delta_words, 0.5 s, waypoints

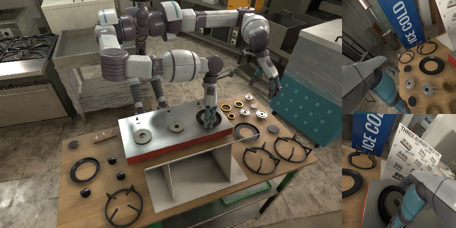R 177 719 715, -2 100 -1, -19 -1 -98, 119, tips 22 -14 151, 34 128 154, 9 128 155. L 471 660 855, -1 100 1, -56 -1 83, 113, tips 22 8 154, 34 -125 155, 9 -125 154. Base. Camera 817, -2 70 71, 100 2 0

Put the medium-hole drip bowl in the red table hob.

R left 30 up 40 near 10t500502501i500500500m500500500 L left 30 near 50 ccw 4 close 1t500500500i500500500m500500500 B500500500
